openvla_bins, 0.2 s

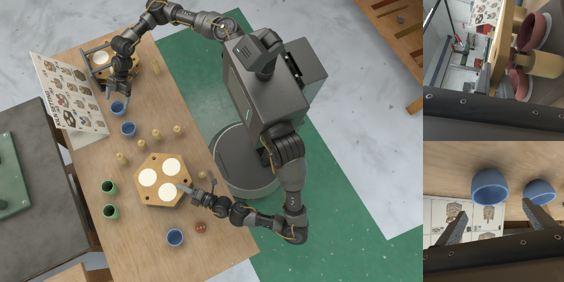R -464 -192 1566, -28 77 57, 88 45 -18, 96. L -141 202 1406, -90 -39 19, 5 34 94, 12. Base. Camera 1495, -2 -33 -94

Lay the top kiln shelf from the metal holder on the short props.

126 133 135 128 128 128 223 127 129 132 128 128 128 0 128 128 128
